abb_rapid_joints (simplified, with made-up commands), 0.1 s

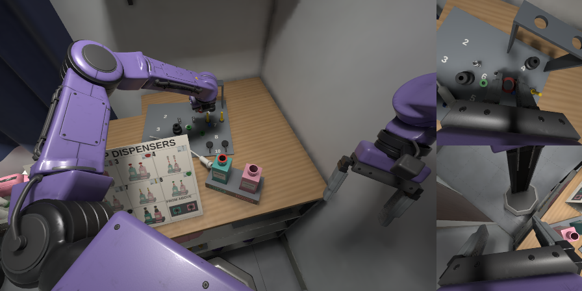R joints 162 -4 14 109 36 -97 42, 362 -146 312, -48 0 -88, 0 100 0, 94. L joints 111 37 34 79 -82 -59 -68, 640 395 109, 34 37 -87, 75 -66 2, 30. Torso joints 773. Base. Head 28 54. Camera 115 34 699, 52 27 -81, 46 -89 0
T_ROB_R: MoveAbsJ [162.0,-3.7,14.2,108.8,35.5,-96.7,41.6], v10, fine, tool0;
T_ROB_R: g_MoveTo 94.0;
T_ROB_L: MoveAbsJ [111.3,37.3,34.4,79.4,-82.1,-59.2,-67.7], v10, fine, tool0;
T_ROB_L: g_MoveTo 30.4;
Set_torso [772.5];
Set_base [0.0,0.0,0.0];
Set_head [27.6,54.0];

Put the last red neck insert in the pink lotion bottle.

T_ROB_R: MoveAbsJ [162.1,-3.7,14.2,108.8,35.5,-96.7,41.6], v10, fine, tool0;
T_ROB_L: MoveAbsJ [116.2,27.7,33.4,85.4,-68.4,-74.8,-39.6], v400, fine, tool0;
T_ROB_L: g_MoveTo 25.4;
Set_base [-0.1,0.0,0.0];
